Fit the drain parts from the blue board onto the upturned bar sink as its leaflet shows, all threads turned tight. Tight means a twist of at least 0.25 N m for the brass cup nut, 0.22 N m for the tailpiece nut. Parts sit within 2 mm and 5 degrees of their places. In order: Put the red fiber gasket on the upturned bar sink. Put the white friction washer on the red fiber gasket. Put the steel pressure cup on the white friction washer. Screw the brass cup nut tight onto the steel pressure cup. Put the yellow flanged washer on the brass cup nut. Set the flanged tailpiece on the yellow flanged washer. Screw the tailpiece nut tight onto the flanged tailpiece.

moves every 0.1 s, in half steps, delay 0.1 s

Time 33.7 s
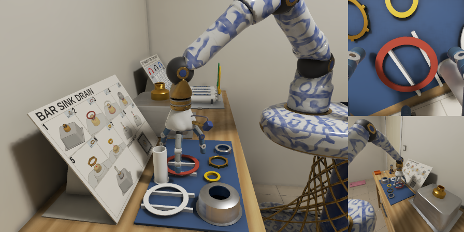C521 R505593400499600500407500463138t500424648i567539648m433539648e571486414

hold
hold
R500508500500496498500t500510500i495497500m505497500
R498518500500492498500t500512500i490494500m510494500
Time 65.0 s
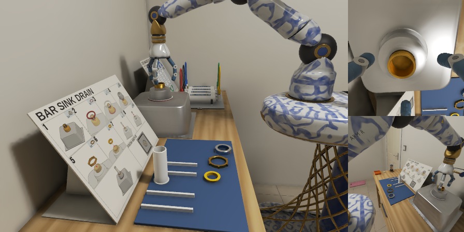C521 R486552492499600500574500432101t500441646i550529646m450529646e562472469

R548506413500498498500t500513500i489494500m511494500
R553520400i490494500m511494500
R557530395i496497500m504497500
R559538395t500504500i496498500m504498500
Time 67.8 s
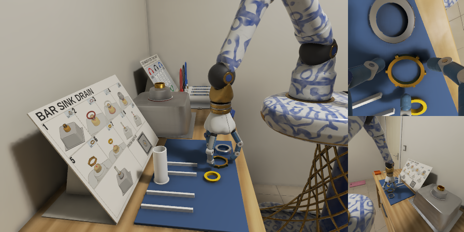C521 R534599404500600500540500409070t500457647i537521646m463521647e574467421

R500512502t500505500i496498500m504498500e493506497
R500508500t500505500m504498500e496504499
Rt500505500i496498500m504498500e500502498
Rt500505500i496498500m504498500
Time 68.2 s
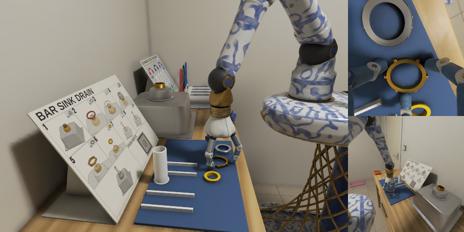C521 R534601404500600500538500408062t500462647i535520646m466519647e573469420

Rt500505500i496498500m504498500
Rt500501500i496498500m501500500
Ri499500500
Rt500504499i496498499m505497499
Rt500507498i493496498m508495498
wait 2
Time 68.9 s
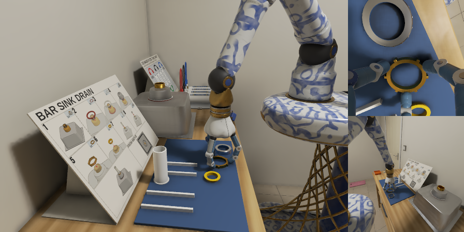C521 R534601404500600500539500408056t500465647i531518646m469518647e573469420

R498478502
R496456509500498500500
R487442527500496502500
R475438548500494500500
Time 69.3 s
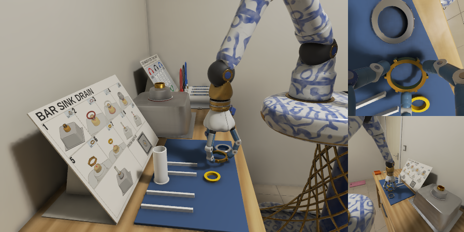C521 R533595406500600500540500408055t500465646i531518646m469519647e575466421

R460434567500492500500
R453432583502488500500
R449434592502486500500
R445438594500486500500
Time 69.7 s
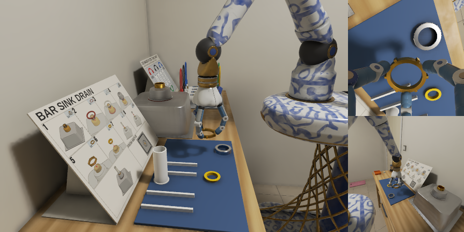C521 R525581421500600500546500411055t500465646i531518646m469519647e578459432

R444442599500486500500
R445442601502486500500
R445446601502484500500
R445448601500484500500
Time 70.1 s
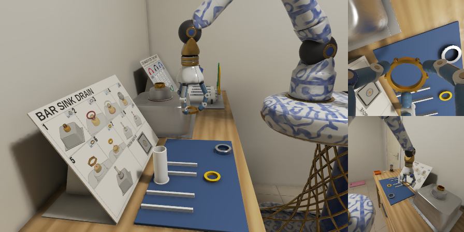C521 R513568443500600500556500417055t500465646i531518646m469519647e578457445

R443450603500484500500e481512538
R443452603500486500500
R443456603500486502500
R443460605502486502500
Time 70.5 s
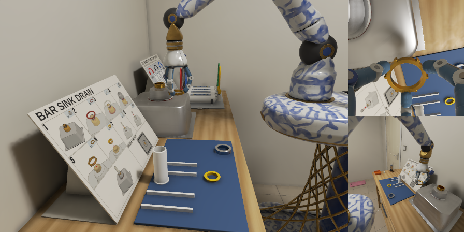C521 R501557465501600499565499424055t500465646i531518646m469519647e574459454

R445464601502488502500
R447470594500490502500
R455480582500492500500
R463490569500492500500
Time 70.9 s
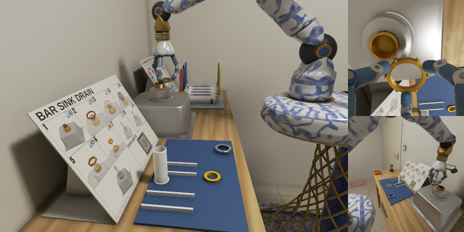C521 R489550487500600500571499430055t500465646i531518646m469519647e566467464

R473504548
R484512530500498502500
R493510514m507494498
hold
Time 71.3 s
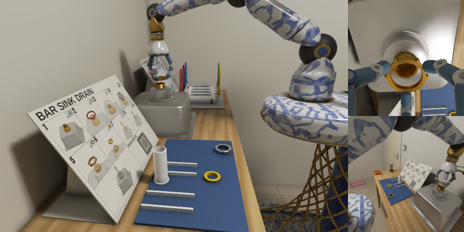C521 R484551496501600499574499432055t500465646i531518646m469519647e560476471

R500500500502500502500
hold
hold
R502508500
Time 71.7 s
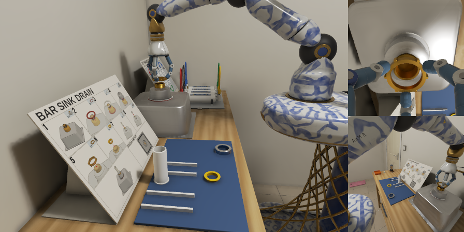C521 R484551496500600500574500433055t500465646i531518646m468518647e560476471

R502516500
R500516500
R500514500
R500514500
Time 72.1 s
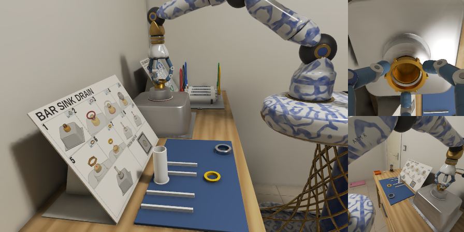C521 R484554496500600500574500433055t500465646i531518646m468518647e560476471

R500512500
R500508500
R502506500
hold
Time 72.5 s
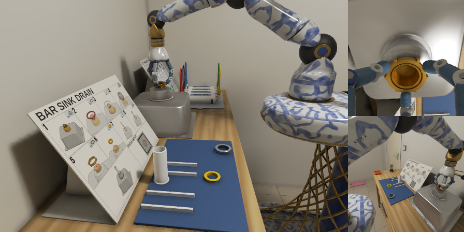C521 R484557496500600500574500433055t500465646i531518646m468518647e560477471

hold
R500500500500550500500t500508498i493495498m510495497
R500500502498598500500t500509498i491494498m512493497e492504479
R502500500498616500500t500510498i490494497m512493496
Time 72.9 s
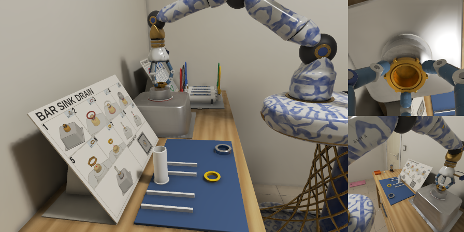C521 R484557496500600500555500416055t500465646i531517646m469518646e559477471

R502500500500618498500m512492496
R502500500500618498500
R502500500500616500500m511492496
R502500500500616500500i489494497
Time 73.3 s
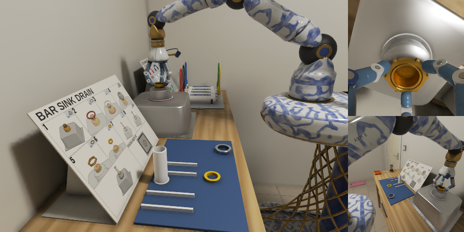C521 R484557496500600500470500405054t500466647i531517646m469519646e558478466

R502500500498618500500
R502500500498618500500e491506475
R502500498500618498500
R500500498500618498500
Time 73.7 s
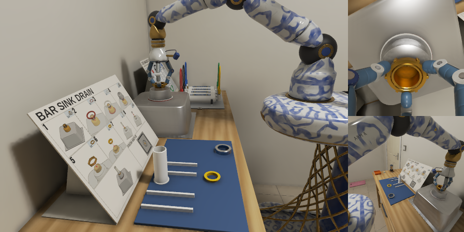C521 R485557496500600500407500463055t500466647i530518646m469519646e557478461

R500500500500618500500
R500500498500618500500
R500500498498616500500
R500500500498616502500e492512479
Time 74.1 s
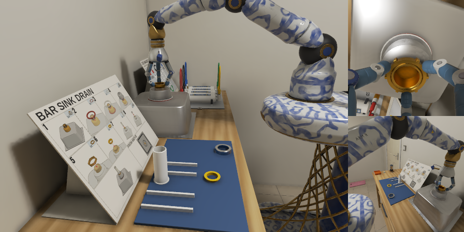C521 R484557495501600500413500549055t500466647i530518646m469519646e555481457

R500500500500618500500
R500500500500618500500
R498502500500616500500
R500500500500616500500i489495497m511490497
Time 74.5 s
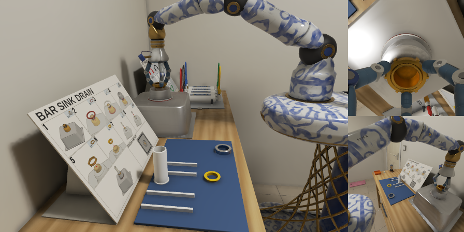C521 R484557496500600500482500598054t500466647i531517646m469519646e553484453

R500500500500618500500
R500502502500618500500e491518484
R500502502500618500500
R500502500500618500500
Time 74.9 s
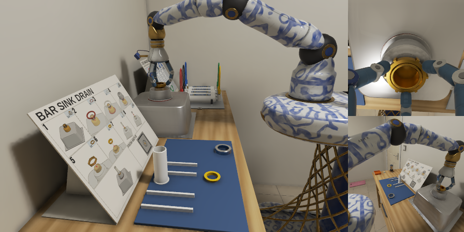C521 R484557496500600500565500576054t500466647i531517646m469518646e551487451

R500502502500616500500
R500502502500616500500
R500502500500610500500t500507498i492496498m508494498e491518487
R502502500500568500500t500502499i497499499m503498499
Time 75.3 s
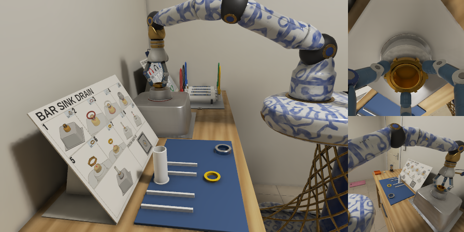C521 R484557496500600500600500499055t500466647i530518646m469518646e550490448

Rt500499500i501500500m500501500
R502502500500500500500t500499500i501501500m499501500
R502502500500488500500t500499500i502501500m498501500
R500500500500450500500t500498500i502502500m498501500
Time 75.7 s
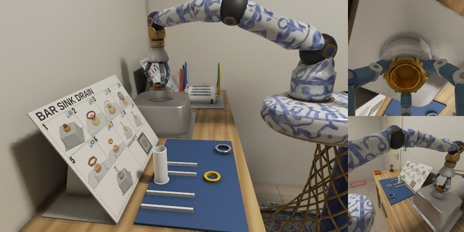C521 R484558496500600500598500480058t500463647i532518646m468519646e549491447

R500498500500410500500t500494500i505503500m495503500
R500498500500390500500t500493500i505503500
R500500500500388500500m497502500e506488509
R500498500500388500500t500498499
